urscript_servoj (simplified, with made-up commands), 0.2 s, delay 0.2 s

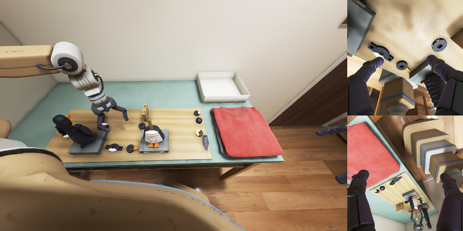R joints 135 54 -116 108 -84 41 -26, 333 -318 1065, -10 26 -96, -97 18 15, 126, tips 0 -74 146, 0 74 147. L joints 107 71 -114 116 -76 11 -75, 290 390 889, -9 -17 -98, 88 -48 1, 78, tips 0 48 146, 0 -47 147. Torso joints 494. Base. Head 20 52. Camera 92 26 1357, 58 21 -79, 34 -94 0
right: servoj([2.3488, 0.9359, -2.0175, 1.8773, -1.4639, 0.7079, -0.4545])
right: rq_move(0)
right: set_thumb([0.000, -0.074, 0.146])
right: set_index([0.000, 0.074, 0.147])
left: servoj([1.8673, 1.2383, -1.9974, 2.0179, -1.3227, 0.1946, -1.3012])
left: rq_move(97)
left: set_thumb([0.000, 0.048, 0.146])
left: set_index([0.000, -0.047, 0.147])
set_torso([0.494])
set_base([0.000, 0.000, 0.0000])
set_head([0.3505, 0.9072])

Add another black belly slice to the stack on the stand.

right: servoj([2.3443, 0.9372, -2.0182, 1.8795, -1.4596, 0.7040, -0.4527])
left: servoj([1.8410, 1.3315, -2.0937, 1.8606, -1.3062, 0.0144, -2.1124])
left: set_index([0.000, -0.048, 0.146])
set_torso([0.496])
set_base([0.000, 0.000, -0.0001])
set_head([0.3479, 0.9073])
